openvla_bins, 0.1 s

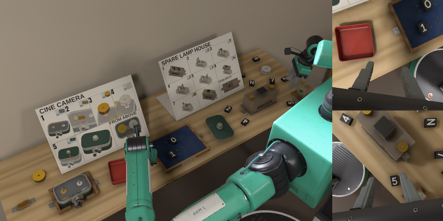R 574 -135 1675, -26 66 71, 4 -73 69, 44. L -85 201 1391, 4 38 92, 100 2 -5, 52. Base. Camera 1298, -2 -69 -73

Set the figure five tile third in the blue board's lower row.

128 128 128 128 128 128 103 128 128 128 128 128 128 119 123 117 128
